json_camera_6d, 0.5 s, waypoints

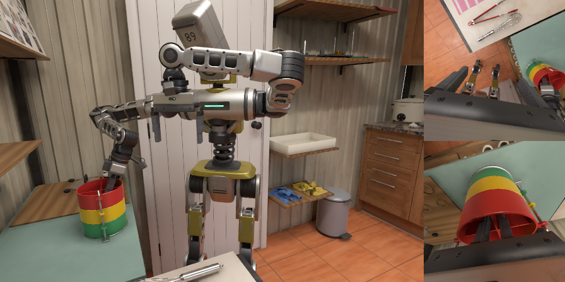R -376 183 851, -37 93 6, 38 20 -90, 20. L -91 -8 638, 3 97 23, -97 -3 24, 110. Base. Camera 503, -3 -97 -23
{"right": {"position": [-0.376, 0.183, 0.851], "rotation": [0.850, 0.309, 0.426, 0.379, 0.203, -0.903], "gripper": 0.020}, "left": {"position": [-0.091, -0.008, 0.638], "rotation": [-0.243, 0.234, -0.941, -0.970, -0.031, 0.243], "gripper": 0.110}, "base": [0.000, 0.000, 0.000]}

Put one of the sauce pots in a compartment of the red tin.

{"right": {"position": [-0.380, 0.119, 0.848], "rotation": [0.902, 0.155, 0.404, 0.370, 0.208, -0.906], "gripper": 0.020}, "left": {"position": [-0.091, -0.008, 0.638], "rotation": [-0.243, 0.234, -0.941, -0.970, -0.031, 0.243], "gripper": 0.110}, "base": [0.000, 0.000, 0.000]}
